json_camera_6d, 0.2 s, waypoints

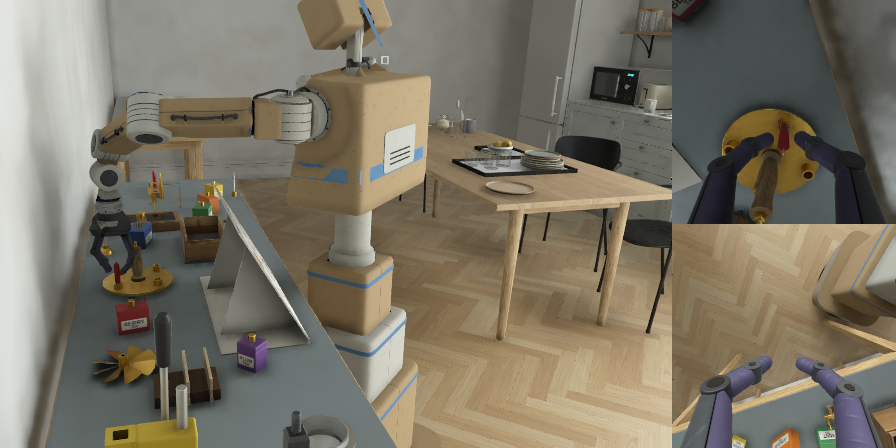R -111 -177 2146, -3 95 31, -12 30 -94, 26, tips 0 -22 146, 0 21 146. L -547 108 1501, -2 95 32, -100 -4 8, 23, tips 0 20 146, 0 -19 147. Base. Camera 653, 3 -95 -31
{"right": {"position": [-0.111, -0.177, 2.146], "rotation": [0.992, 0.066, -0.107, -0.123, 0.304, -0.945], "gripper": 0.026, "thumb": [0.000, -0.022, 0.146], "index": [0.000, 0.021, 0.146]}, "left": {"position": [-0.547, 0.108, 1.501], "rotation": [-0.088, 0.314, -0.945, -0.996, -0.043, 0.079], "gripper": 0.023, "thumb": [0.000, 0.020, 0.146], "index": [0.000, -0.019, 0.147]}, "base": [0.000, 0.000, 0.000]}

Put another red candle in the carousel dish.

{"right": {"position": [-0.111, -0.177, 2.146], "rotation": [0.992, 0.067, -0.107, -0.123, 0.304, -0.945], "gripper": 0.027, "thumb": [0.000, -0.022, 0.146], "index": [0.000, 0.022, 0.146]}, "left": {"position": [-0.546, 0.092, 1.496], "rotation": [-0.080, 0.315, -0.946, -0.997, -0.040, 0.071], "gripper": 0.023, "thumb": [0.000, 0.020, 0.146], "index": [0.000, -0.020, 0.147]}, "base": [0.000, 0.000, 0.000]}
